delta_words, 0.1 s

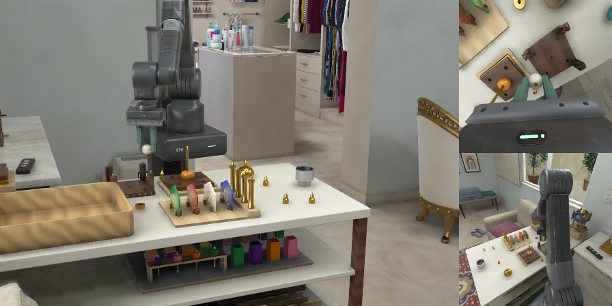R -251 428 1724, 0 100 0, -99 0 16, 28. Base. Camera 564, 0 25 97, 100 0 0

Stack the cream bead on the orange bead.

R right 62 up 24 away 18 tipaway 0 close 28 B500500500
